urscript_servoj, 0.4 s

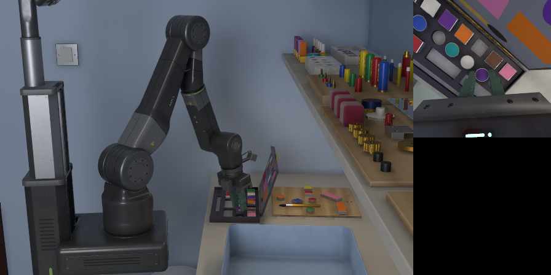R joints -40 41 116 -6 10 9, 407 203 33, 18 13 -97, 60 -80 1, 26. Torso joints 425. Base. Camera 182 -1568 731, 7 97 -25, 100 -7 -2
servoj([-0.7008, 0.7238, 2.0259, -0.1056, 0.1668, 0.1591])
rq_move(194)
set_torso([0.425])
set_base([0.000, 0.000, 0.0000])

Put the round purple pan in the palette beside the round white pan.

servoj([-0.7003, 0.7369, 2.0279, -0.1153, 0.1507, 0.1675])
rq_move(254)
set_base([0.000, 0.000, 0.0001])
